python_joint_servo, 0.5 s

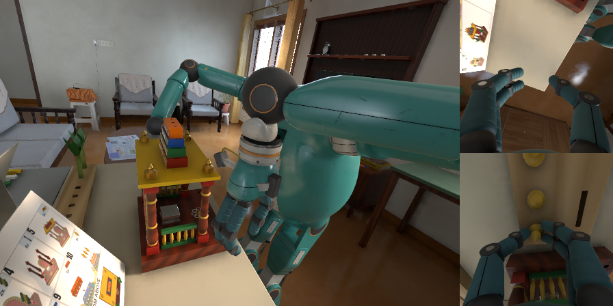R joints 108 57 -124 98 -76 47 55, 470 -239 57, -1 0 -100, -100 4 1, 17, tips 0 -19 145, 12 15 147, -12 15 146. L joints 91 96 -68 119 -74 89 -114, 381 339 273, 0 0 -100, -93 -36 0, 40, tips 0 29 145, 12 -28 146, -12 -28 146. Torso joints 470. Base. Camera 541 579 539, -40 -83 -38, -92 38 12
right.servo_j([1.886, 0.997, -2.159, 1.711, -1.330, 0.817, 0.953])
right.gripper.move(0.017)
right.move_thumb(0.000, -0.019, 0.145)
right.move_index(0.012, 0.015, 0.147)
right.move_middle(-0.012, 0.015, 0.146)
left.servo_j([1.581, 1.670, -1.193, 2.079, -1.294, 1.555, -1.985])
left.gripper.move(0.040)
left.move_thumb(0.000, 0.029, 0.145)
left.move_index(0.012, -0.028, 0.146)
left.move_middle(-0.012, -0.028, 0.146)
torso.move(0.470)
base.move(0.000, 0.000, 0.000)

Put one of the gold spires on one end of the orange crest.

right.servo_j([1.939, 1.039, -2.143, 1.747, -1.305, 0.869, 0.942])
right.gripper.move(0.002)
right.move_thumb(0.000, -0.015, 0.144)
right.move_index(0.012, 0.010, 0.145)
right.move_middle(-0.012, 0.011, 0.145)
